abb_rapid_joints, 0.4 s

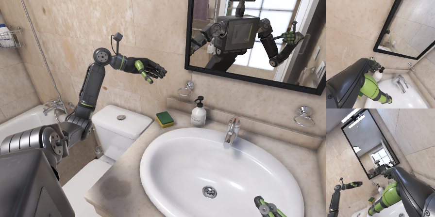R joints 23 23 -1 127 -87 58 -143, 383 -60 1173, -22 97 -13, 87 25 42, 96, tips 15 -12 123, 21 106 124, 4 106 125, -13 107 122, -28 104 102. L joints 9 56 53 102 76 -87 56, 414 532 1168, 60 -64 -48, -71 -70 4, 90, tips 15 6 124, 21 -100 125, 4 -99 125, -12 -100 122, -28 -99 105. Torso joints 412. Camera 243 -158 1492, 22 80 -56, 96 -28 -1
T_ROB_R: MoveAbsJ [23.2,23.2,-0.9,127.4,-86.8,57.7,-142.5], vmax, fine, tool0;
T_ROB_R: g_MoveTo 96.0;
T_ROB_R: Set_thumb [14.9,-12.0,123.1];
T_ROB_R: Set_index [21.1,105.6,124.2];
T_ROB_R: Set_middle [3.9,106.3,125.3];
T_ROB_R: Set_ring [-12.6,106.7,121.6];
T_ROB_R: Set_little [-28.2,104.3,102.2];
T_ROB_L: MoveAbsJ [8.9,56.4,53.1,102.1,75.8,-86.8,56.1], vmax, fine, tool0;
T_ROB_L: g_MoveTo 90.0;
T_ROB_L: Set_thumb [15.3,5.6,124.3];
T_ROB_L: Set_index [21.0,-99.6,125.4];
T_ROB_L: Set_middle [4.0,-99.1,125.3];
T_ROB_L: Set_ring [-12.5,-100.1,121.6];
T_ROB_L: Set_little [-28.2,-99.1,104.5];
Set_torso [412.2];

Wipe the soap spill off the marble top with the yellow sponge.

T_ROB_R: MoveAbsJ [23.2,23.2,-0.9,127.4,-86.7,57.8,-142.6], vmax, fine, tool0;
T_ROB_L: MoveAbsJ [12.3,62.3,44.1,80.7,84.6,-86.8,27.3], vmax, fine, tool0;
T_ROB_L: g_MoveTo 89.9;
T_ROB_L: Set_thumb [15.3,5.8,124.2];
T_ROB_L: Set_ring [-12.5,-99.9,121.6];
